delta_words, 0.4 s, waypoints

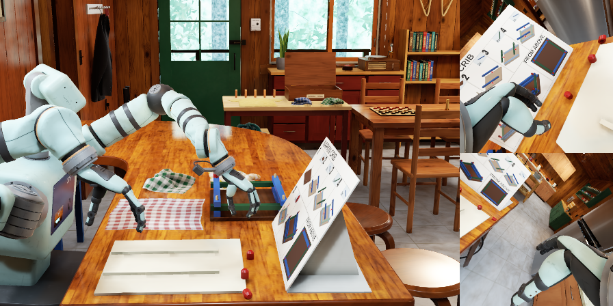R -210 384 1004, 0 100 0, 98 0 -20, 81, tips 13 -10 103, 18 89 104, 3 90 105. L 30 526 1448, -1 100 1, -95 -1 31, 28, tips 13 -19 104, 18 -60 105, 3 -60 106. Base. Camera 1626, 0 24 97, 100 0 0

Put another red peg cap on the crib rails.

R right 0 tipaway 0 L right 16 down 29 near 63 cw 4 open 1t500500500i500500500m500500500 B500500500
